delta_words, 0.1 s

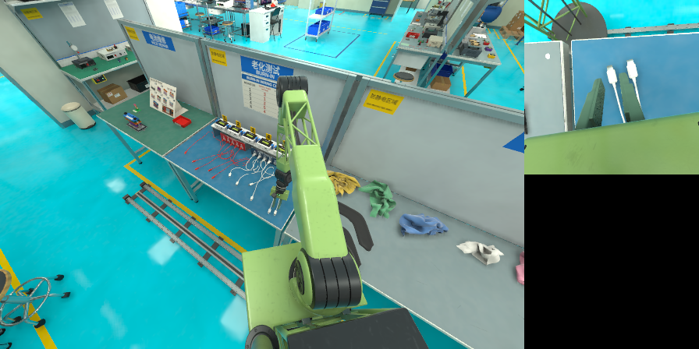R 89 1036 531, -18 87 -47, -93 0 36, 26. Base. Head -10 52. Camera 1088, 0 79 62, 100 0 0

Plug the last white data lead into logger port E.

R right 1 down 2 near 1 ccw 1 B500500500
